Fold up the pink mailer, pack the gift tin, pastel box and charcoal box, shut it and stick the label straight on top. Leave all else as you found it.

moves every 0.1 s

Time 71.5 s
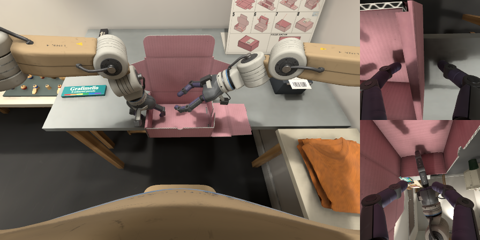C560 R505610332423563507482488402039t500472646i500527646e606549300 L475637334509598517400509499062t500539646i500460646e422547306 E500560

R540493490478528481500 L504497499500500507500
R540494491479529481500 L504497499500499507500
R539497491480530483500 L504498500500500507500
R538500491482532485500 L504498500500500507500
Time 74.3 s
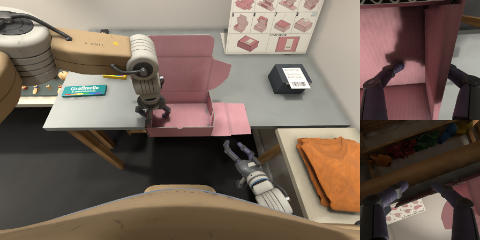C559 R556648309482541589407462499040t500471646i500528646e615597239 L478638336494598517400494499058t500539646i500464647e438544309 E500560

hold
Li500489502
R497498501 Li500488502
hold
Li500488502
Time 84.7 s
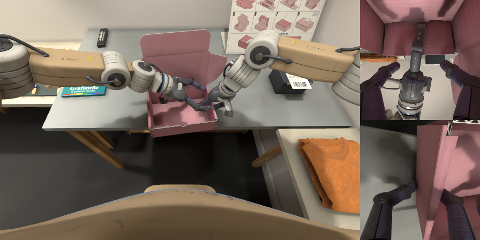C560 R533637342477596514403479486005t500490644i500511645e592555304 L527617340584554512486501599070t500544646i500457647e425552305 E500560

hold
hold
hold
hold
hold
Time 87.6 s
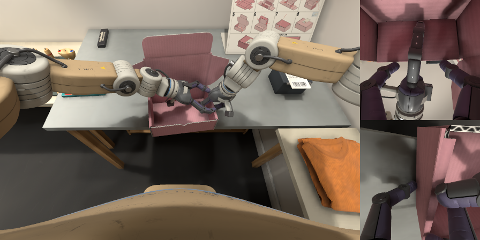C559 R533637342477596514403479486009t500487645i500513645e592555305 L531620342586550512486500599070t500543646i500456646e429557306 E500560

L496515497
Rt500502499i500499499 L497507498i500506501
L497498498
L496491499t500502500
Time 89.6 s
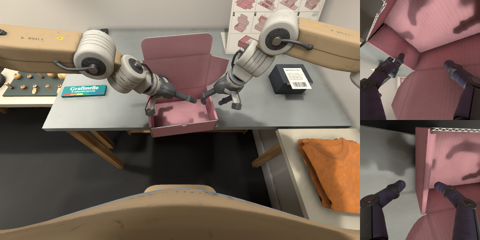C560 R535625341475596515404477487050t500466646i500533646e598547304 L505615339555577533423532555084t500551646i500450646e418541306 E500560

R527466481498502497500e523461494 L495517507484463508500
R535478473498503495500e526465491 L497526511488463507500
R539485469498503494500e526471486 L498535519492469505500
R539487468498503493500e525473485 L497538526495478504500
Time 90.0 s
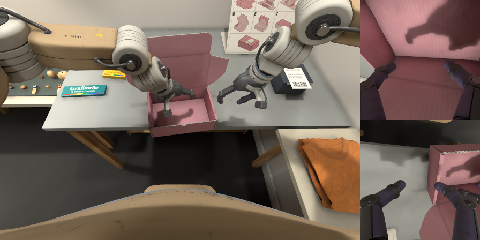C560 R549612332481597514402482490050t500466646i500533646e608533300 L502626345527589537405530497084t500551646i500450646e434544308 E500560

R539488468497503493500e524473483 L497526525499489502500
R538488468497503493500e521473482 L498509521502497501500
R539487467498503493500e520472479 L500500520505502500500
R539488467498503493500e519477478 L501499519506504500500
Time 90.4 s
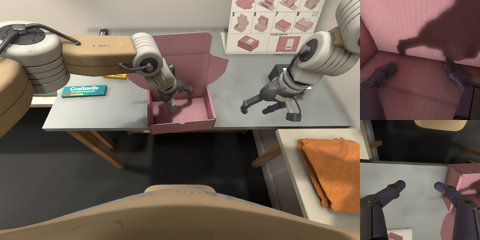C560 R565608319491599513401491495050t500466646i500533646e618522291 L502634355521590539404527489084t500551646i500450646e441548307 E500560

R540488467497503493500e518479476 L501499519506504500500
R537488470497503493500e518485477 L502499519506503500500
R522492481e510493486 L502499519506503500500
R508496491 L502498516505504500500
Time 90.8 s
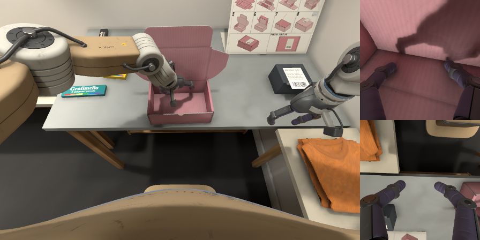C560 R579604309499599511400499499050t500466646i500533646e626515282 L502634363523587544404528495084t500551646i500450646e444549306 E500560

L500495499499503500500
R499499499500500499500 L499488481494503500500
L499471474493502500500
L496456476494503500500
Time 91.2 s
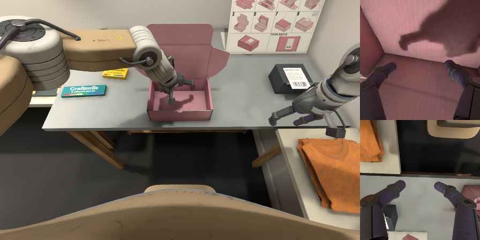C560 R580604308500599511400500499050t500466646i500533646e626515282 L503628360525588540404527499084t500551646i500450646e441545307 E500560

L486453478495506502500e478465503
L474458479495510503500
L461472482496514505500
L451486486497517506500
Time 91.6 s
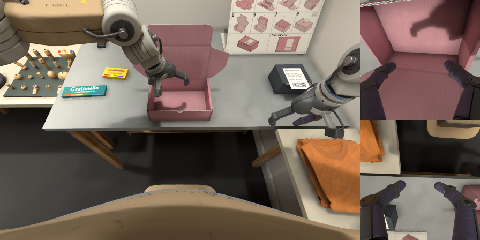C560 R580604308500599511400500499050t500466646i500533646e625515282 L494613352526591532403524510084t500551646i500450646e428533308 E500560

L447493488498518507500
L447494489499518507500
L448494489499518507500
L448495488499519507500e465488487
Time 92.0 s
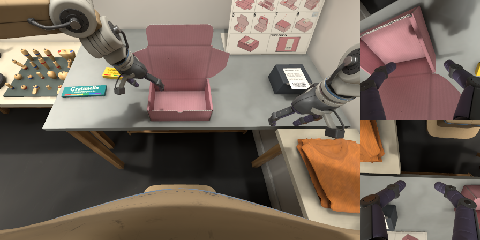C560 R580604308500599511400500499050t500466646i500533646e626515282 L473611347524594524407515535084t500551646i500450646e411529304 E500560

L447496488499519507500e469488486
L447496488499518507500
R499498499 L449497487499518505500
L448499485499519504500
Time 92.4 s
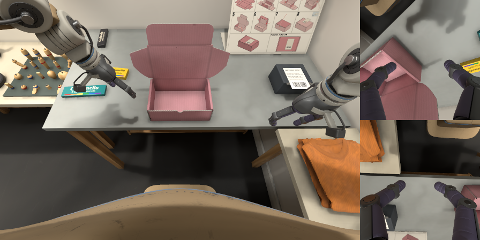C560 R580604308500599511400500499050t500466646i500533646e626515282 L451609342521596517419507558084t500551646i500450646e397525297 E500560

L448500485500519504500
L447500484501520504500
L449500483500519503500
L450501483500519503500e477497477
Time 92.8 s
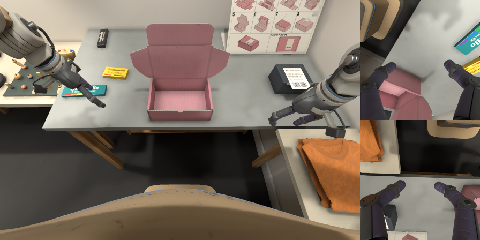C560 R580604308500599511400500499050t500466646i500533646e626515282 L429610336521597512438504578084t500551646i500450646e383524286 E500560

L449501484500519503500e481497479
L450501484500519503500e483499480
L449500484500519503500e486500482
L449500484501520504500
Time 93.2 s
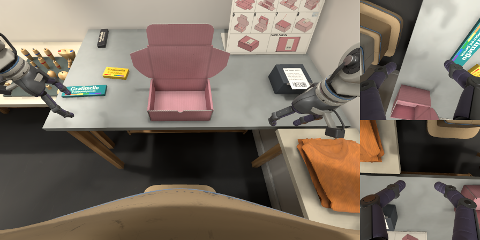C560 R580604308500599511400500499050t500466646i500533646e626515282 L408611329520598506462502592084t500551646i500450646e375524277 E500560

L449500483501520504500
L452501484500518503500
L470500490500512502500
L490499496
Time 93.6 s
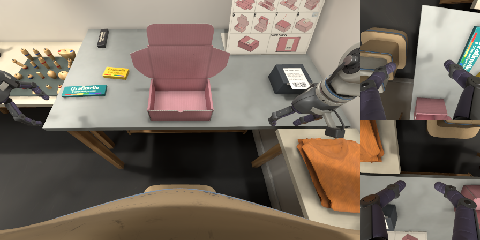C560 R581604308500599511400500499050t500466646i500533646e627515282 L390612324518598503484500599084t500551646i500450646e372525271 E500560

hold
hold
hold
hold
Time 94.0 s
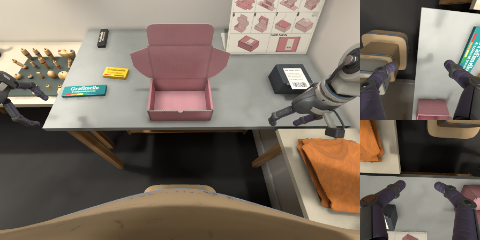C560 R580604308500599511400500499050t500466646i500533646e626515282 L389612323517598503485500599084t500551646i500450646e371524270 E500560

L501498499
L502498499
hold
L501498499
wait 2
B502500499
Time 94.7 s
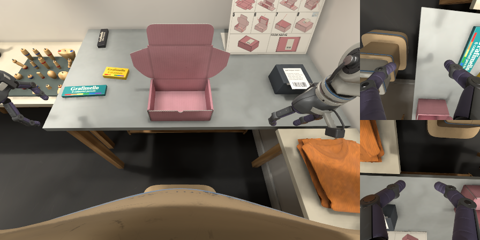C560 R580604308500599511400500499050t500466646i500533646e626515282 L390611323517598503485500599084t500551646i500450646e371524271 E500560

B509500497
B518501493
B527501489
B535501487
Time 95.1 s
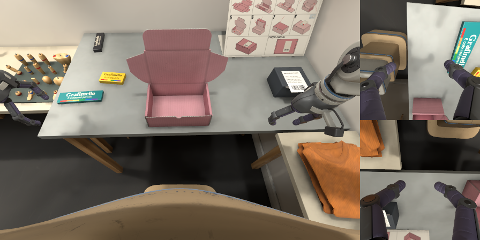C559 R580604309500599511400500499050t500466646i500533646e626515282 L390612324517598503485500599084t500551646i500450646e372524269 E500560

B539501486
B541501484
B540501484
B538501485
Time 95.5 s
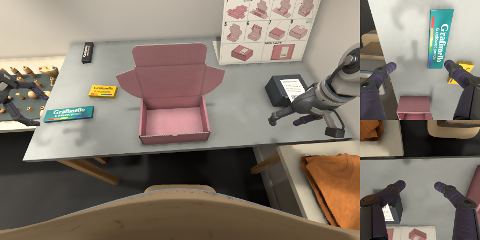C560 R580604308500599511400500499050t500466646i500533646e626515281 L390611323517598503485500599084t500551646i500450646e371524268 E500560

B532501488
B524501491
B514501495
hold
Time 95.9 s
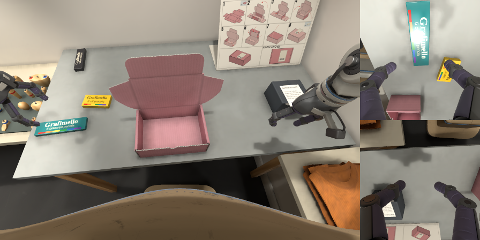C560 R580604307500599510400500499050t500466646i500533646e627515281 L390611323517598502485500599084t500551646i500450646e371524269 E500560

hold
hold
hold
hold
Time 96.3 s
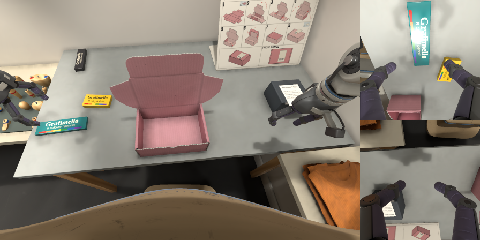C560 R580604308500599511400500499050t500466646i500533646e626515283 L390611324517598503485500599084t500551646i500450646e371524271 E500560

hold
hold
L499514498t500498500i500502500
L498530499e500518506
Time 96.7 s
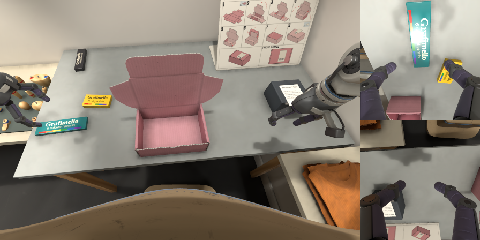C560 R580604308500599511400500499050t500466646i500533646e626515283 L389616323517598502485500599082t500550646i500451646e371525271 E500560

L498538499t500498500e500526507
L498538499
L498537498
L499535499
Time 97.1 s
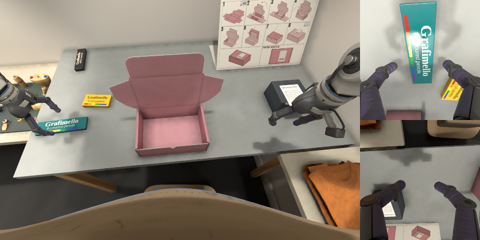C560 R580604308500599511400500499050t500466646i500533646e626515282 L388632323517598502485501599080t500549646i500452646e372535274 E500560

L500526499
L500515499
L501505499
hold
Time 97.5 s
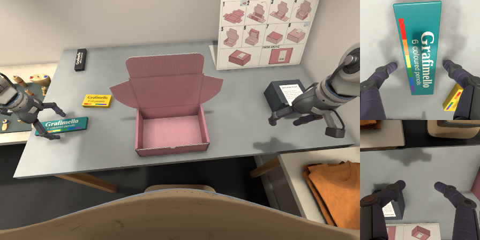C560 R580604308500599511400500499050t500466646i500533646e626515282 L388638323517598502485500599080t500549646i500452646e373539275 E500560

hold
hold
Lt500496500i500505500
hold
Li500505500
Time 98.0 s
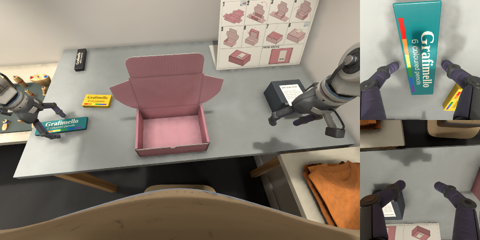C560 R580604308500599511400500499050t500466646i500533646e626515282 L388638323517598503485500599073t500545646i500456646e373539275 E500560

Lt500498500i500505500
Lt500498500i500505500
Lt500496500i500505500
Lt500495500i500505500
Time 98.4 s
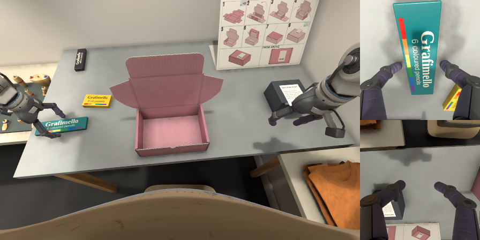C560 R580604308500599511400500499050t500466646i500533646e626515282 L388638323517598503485500599064t500542646i500461646e373539275 E500560

Lt500495500i500505500
Lt500495500i500505500
Lt500495500i500505500
Lt500495500i500505500
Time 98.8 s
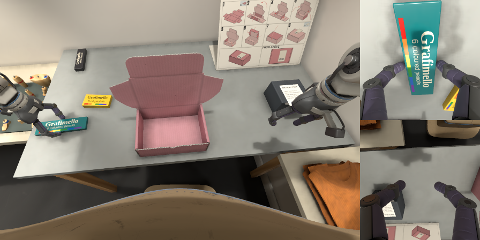C560 R580604308500599511400500499050t500466646i500533646e626515282 L388638323517598503485500599053t500536646i500466647e373539275 E500560

Lt500495500i500505500
Lt500498500i500503500
Lt500495499i500509498
L500499499t500491498i500515497
Lt500490498i500516496
Lt500489498i500516496
hold
Li500516497
L501499499
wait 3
L501500499
L501495499
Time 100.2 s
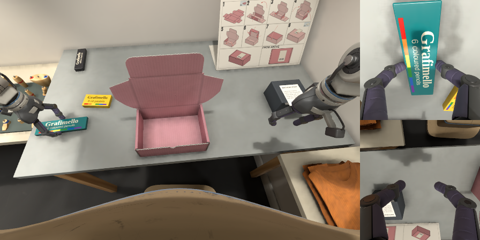C560 R580604308500599511400500499050t500466646i500533646e626515282 L388638324517598503485500599050t500534646i500468646e373539276 E500560

L500485498
L500470499
L501455499
L505446498
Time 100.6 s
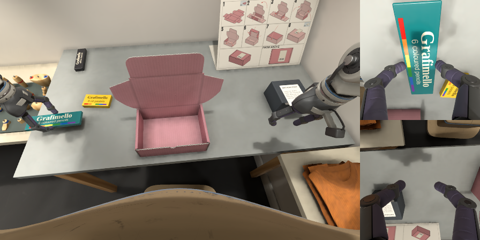C560 R580604308500599511400500499050t500466646i500533646e626515282 L388625323517598503485499599050t500534646i500468647e372534272 E500560

L511446496
L523457492
L538474488
L548487485499501500500e503494505
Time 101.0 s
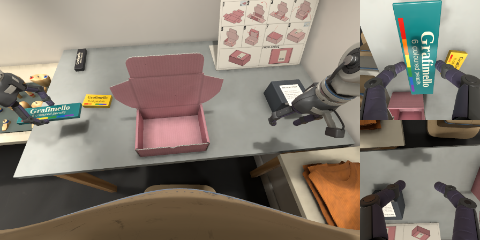C560 R580604308500599511400500499050t500466646i500533646e626515283 L400610320517599503485499599050t500534646i500468647e370528269 E500560

L554494483499502500500e507493511
L554498483
L554499483500502499500
L555498483
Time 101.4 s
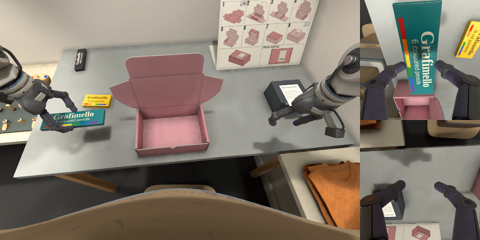C560 R580604308500599511400500499050t500466646i500533646e626515282 L422610314517599503488499599050t500534646i500468647e373526274 E500560

L554499483500502499500
L553499484e527494530
L554499486
L554498490499501499500
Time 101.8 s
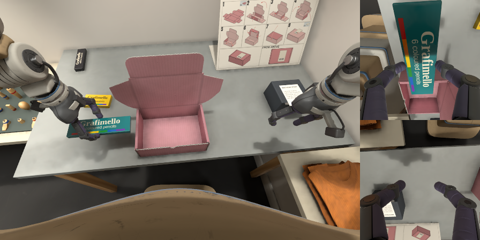C560 R580604308500599511400500499050t500466646i500533646e626515282 L441610308516599502489499599050t500534646i500468647e383524286 E500560

L556499495
L555499500
L555499503
L555499505e552499524
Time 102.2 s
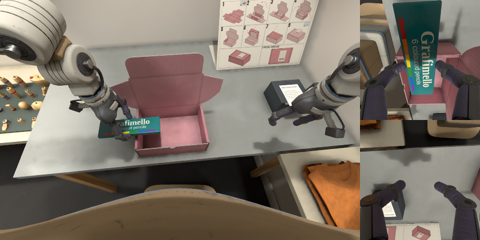C560 R580604308500599511400500499050t500466646i500533646e626515282 L467610308517599501490501599050t500534646i500468647e403524300 E500560

L555499505e553499519
L554502506e554500514
L552507507
L543518509
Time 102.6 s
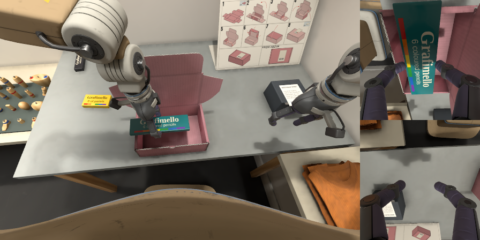C560 R580604308500599511400500499050t500466646i500533646e626515282 L489613312517599501490501599050t500534646i500468647e425524306 E500560

L531533510
L517545509
L505552507
L499544504
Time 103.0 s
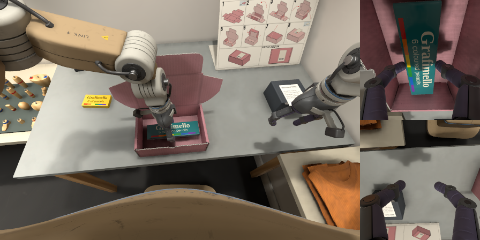C560 R580604308500599511400500499050t500466646i500533646e625515282 L496632315517599501490501599050t500534646i500468647e436536308 E500560

L497526502
L497511501
L498506500501500500500
L498504500
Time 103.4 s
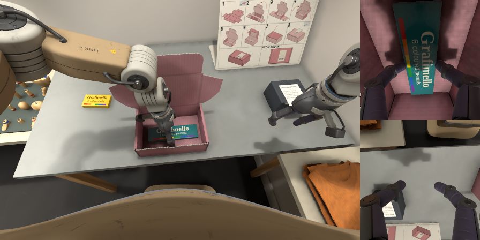C560 R580604308500599511400500499050t500466646i500533646e626515282 L496638316517599502490500600050t500534646i500468647e437542308 E500560

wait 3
Lt500495499i500508498
L499498499t500501500i500501500
Lt500502500i500498500
L499494498t500504500i500496500
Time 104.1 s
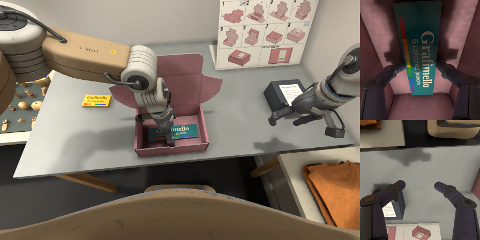C560 R580604308500599511400500499050t500466646i500533646e626515282 L496637316517599502490500599053t500536646i500467647e437542308 E500560

L499476498t500510500i500488500
L498455497t500515500i500484500
L494446494t500510500e490463499
L487449490500501500500i500493500e485462497
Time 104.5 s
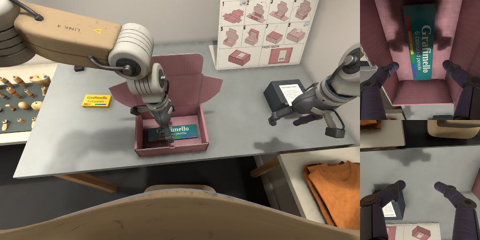C560 R580604308500599511400500499050t500466646i500533646e626515282 L495623315517598502490500599080t500550646i500453647e434532308 E500560

L473460488e470472496
L459473488e458483494
L449485490e450491491
L445494492e450495487
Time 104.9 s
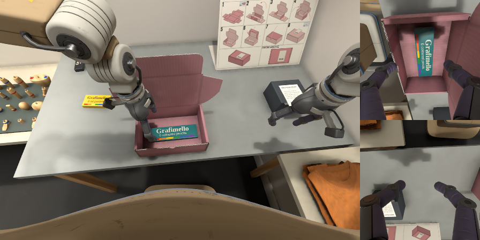C560 R580604308500599511400500499050t500466646i500533646e626515283 L481611311518598503491499600083t500550646i500450647e418523305 E500560

L444498492
L444498493
L444499496
L445501500
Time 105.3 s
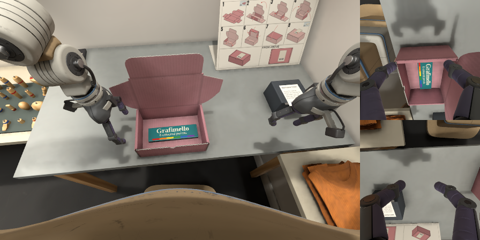C560 R580604308500599511400500499050t500466646i500533646e626515282 L458610309518598502491499600083t500550646i500450647e396523296 E500560

L451503513499502501500
L457506527500503501500
L464508538500503501500
L469509542500503500500e502503502
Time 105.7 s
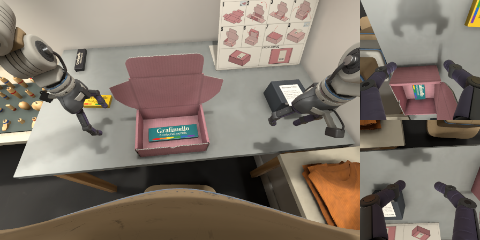C560 R580604308500599511400500499050t500466646i500533646e626515283 L439613319518598501494500600083t500550646i500450647e386526289 E500560

L472509543500504500500
L472509545501504501500
L471510545501504501500
L472510546502504501500
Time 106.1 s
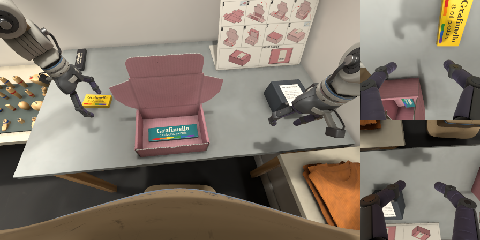C560 R580604308500599511400500499050t500466646i500533646e626515282 L429617335518598499499501600083t500550646i500450647e390528293 E500560

L473510545501504501500
L475509541501503501500
L484504527502502500500
L495500510
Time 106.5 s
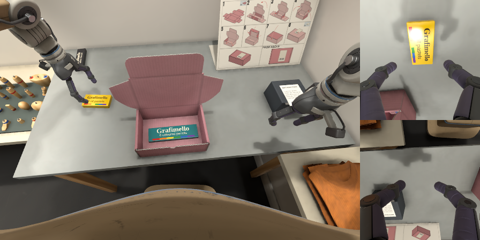C560 R580604308500599511400500499050t500466646i500533646e626515282 L417621353518598498504501600083t500550646i500450647e403532301 E500560

hold
hold
L499513498
L497527497500499501500
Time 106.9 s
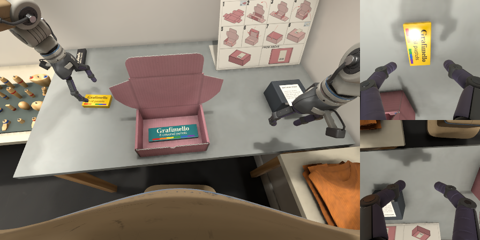C560 R580604308500599511400500499050t500466646i500533646e626515282 L416621354518598500504500600083t500550646i500450647e403533301 E500560

L496534497
L497531498500499500500
L499524497
L500515498
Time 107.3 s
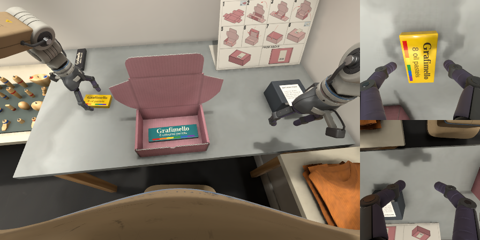C560 R580604308500599511400500499050t500466646i500533646e626515282 L415636353518598499503501600083t500550646i500450647e406542302 E500560

L500506498
hold
hold
L500499498
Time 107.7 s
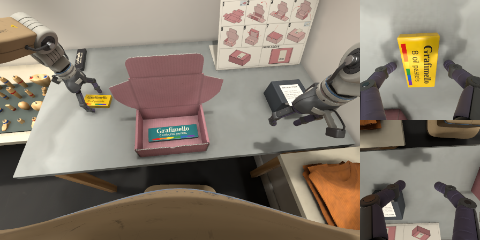C560 R580604308500599511400500499050t500466646i500533646e626515282 L415638353517598499503500600083t500550646i500450647e407544302 E500560

Lt500493500i500504500
hold
Li500504500
Lt500499500i500505500
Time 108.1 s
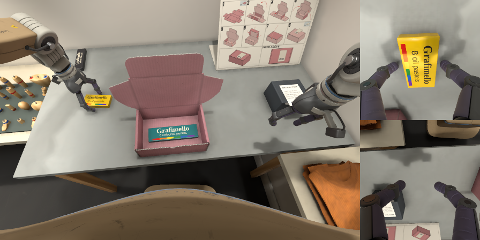C560 R580604308500599511400500499050t500466646i500533646e626515282 L415638353517598499503500600072t500543646i500454647e407544302 E500560

hold
Lt500496500i500505500
Li500505500
Lt500495500i500505500
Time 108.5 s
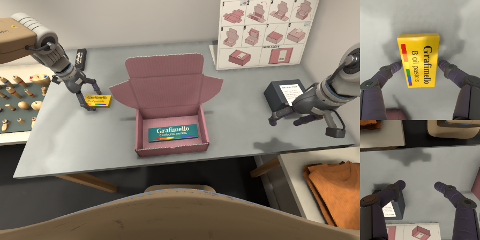C560 R580604308500599511400500499050t500466646i500533646e626515282 L415638353517598499503500600063t500540646i500460647e407544302 E500560

Lt500495500i500505500
Lt500495500i500505500
Lt500495500i500505500
Lt500499500i500505500
Lt500497499i500504499
Lt500493499i500510498
Lt500489498i500515497
Li500515497
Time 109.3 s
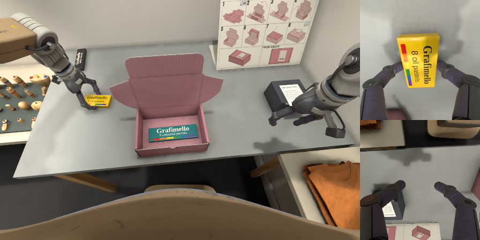C560 R580604308500599511400500499050t500466646i500533646e626515282 L415638353517598499503500600053t500535646i500465647e407544302 E500560

Lt500489498i500516497
hold
hold
L500499498
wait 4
L500498498
L500490498
L500478498
L500461498
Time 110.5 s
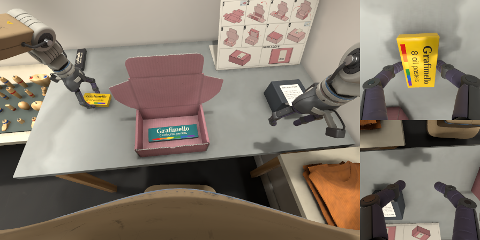C560 R580604308500599511400500499050t500466646i500533646e626515282 L415635353517598499503500600053t500535646i500465647e406541302 E500560

L501449496
L503445490500499500500
L505449481
L507467465499498500500e469476478
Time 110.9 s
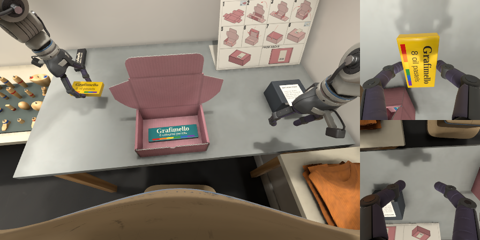C560 R580604308500599511400500499050t500466646i500533646e626515282 L416614350517599500502499600053t500535646i500465647e397527297 E500560

L510482452499497500500e463486472
L513493444499496499500e462496469
L513498443499496499500
L514499442499496499500
